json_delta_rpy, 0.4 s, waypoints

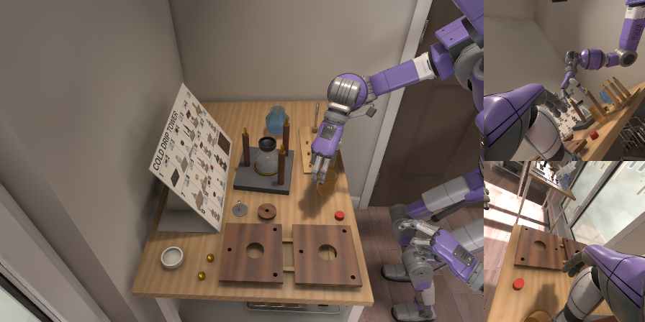R 486 79 144, -1 0 -100, 51 86 0, 79, tips 15 0 125, 24 94 126, 7 94 125, -10 40 66. L 294 283 95, 58 -53 -62, -46 42 -78, 73, tips 15 -3 125, 24 -91 126, 6 -90 125, -10 -40 66. Base. Camera 644 781 827, 9 -73 -68, -100 -7 -5

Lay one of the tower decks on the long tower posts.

{"right": {"position": {"x": 4.3, "y": 127.7, "z": -44.2}, "rotation": {"roll": 0.2, "pitch": -0.8, "yaw": 26.8}, "thumb": {"thumb_x": 0.1, "thumb_y": 0.1, "thumb_z": 0.0}, "index": {"index_x": 0.0, "index_y": 0.5, "index_z": -0.1}, "middle": {"middle_x": -0.1, "middle_y": -0.6, "middle_z": 0.0}, "ring": {"ring_x": 0.0, "ring_y": 0.0, "ring_z": 0.1}}, "left": {"position": {"x": 0.0, "y": 0.1, "z": -0.1}, "thumb": {"thumb_x": 0.1, "thumb_y": -0.1, "thumb_z": 0.0}, "index": {"index_x": 0.0, "index_y": -0.1, "index_z": 0.0}, "middle": {"middle_x": -0.1, "middle_y": 0.3, "middle_z": 0.0}, "ring": {"ring_x": 0.0, "ring_y": 0.0, "ring_z": 0.1}}, "base": {"forward": 0.2, "left": -0.2, "turn_left": 0.0}}
